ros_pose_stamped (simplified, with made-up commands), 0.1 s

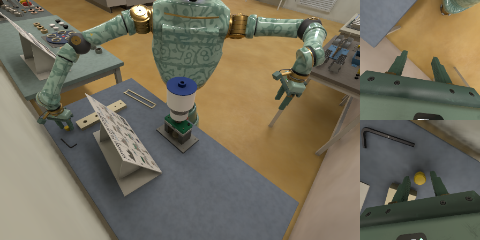R 371 -645 27, 0 0 -100, -12 -99 0, 46. L 430 396 326, 0 0 -100, -99 14 0, 56. Base. Camera 1004 -83 792, -69 6 -73, 1 100 7
right_pose: {position: {x: 0.3709, y: -0.6455, z: 0.0269}, orientation: {x: -0.998, y: 0.060, z: 0.001, w: 0.001}}
right_gripper: {position: 0.0460}
left_pose: {position: {x: 0.4302, y: 0.3956, z: 0.3258}, orientation: {x: 0.656, y: -0.755, z: 0.000, w: 0.002}}
left_gripper: {position: 0.0561}
base: {forward: 0.0000, left: 0.0000, turn_left: 0.000}

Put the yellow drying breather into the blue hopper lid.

right_pose: {position: {x: 0.3711, y: -0.6456, z: 0.0274}, orientation: {x: -0.998, y: 0.060, z: -0.003, w: 0.001}}
right_gripper: {position: 0.0060}
left_pose: {position: {x: 0.4303, y: 0.3956, z: 0.3257}, orientation: {x: 0.656, y: -0.755, z: 0.000, w: 0.002}}
